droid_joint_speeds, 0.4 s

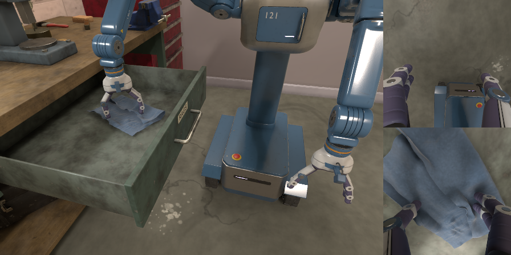R joints 137 47 88 134 47 53, 505 -489 644, -1 1 -100, -57 82 1, 101, tips 0 -59 146, 12 59 147, -12 59 147. L joints 113 -7 82 6 -26 92, 589 176 540, 5 -1 -100, 1 -100 1, 126, tips 0 75 145, 12 -74 147, -12 -74 147. Torso joints 484. Camera 1103 -30 1085, -76 -26 -59, -30 95 -3

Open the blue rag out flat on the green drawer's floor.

[0.02, 0.01, 0.04, -0.04, -0.01, -0.66, 0.20, 0.000, 0.000, 0.000, 0.000, -0.003, 0.000, 0.000, -0.002, -0.003, 0.00, 0.00, 0.00, 0.00, 0.00, 0.00, 0.00, 0.000, 0.000, 0.000, 0.000, 0.000, 0.000, 0.000, 0.000, 0.000, 0.000]
